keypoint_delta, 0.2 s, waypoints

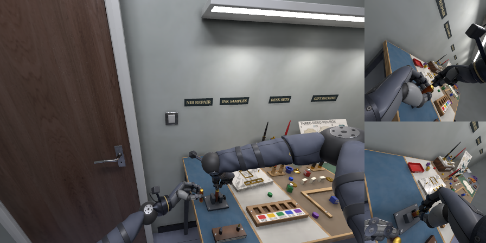R 164 478 426, 0 100 0, 71 0 71, 3, tips 15 36 124, 24 53 125, 7 54 125, -10 40 61, -21 40 55. L 77 487 397, 99 5 -11, -11 0 -99, 12, tips 15 -32 124, 21 -58 125, 4 -59 125, -12 -57 121, -27 -55 109. Base. Camera 593, 0 36 93, 100 0 0

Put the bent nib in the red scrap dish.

R500499500511500499489500502t500510497i498494497m500495497r500500497l500500498 L500500500501500512499500489t501489497i499508497m500503499r500501500l500500500 B500500500
